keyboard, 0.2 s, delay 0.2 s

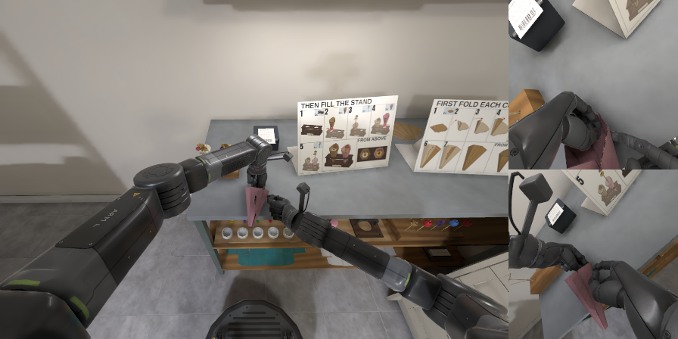R 27 571 359, -88 36 32, 48 55 68, 0, tips 33 78 95, 29 110 122, 5 40 64, -10 38 58, -22 38 55. L 24 619 442, -3 84 -53, -4 -53 -84, 0, tips 14 -35 123, 22 -44 122, 5 -43 122, -10 -41 61, -22 -40 55. Base. Head 0 47. Camera 629, 0 73 68, 100 0 0

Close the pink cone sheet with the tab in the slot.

R> r3 s5 k1 q1 l1 index -1 -1 0
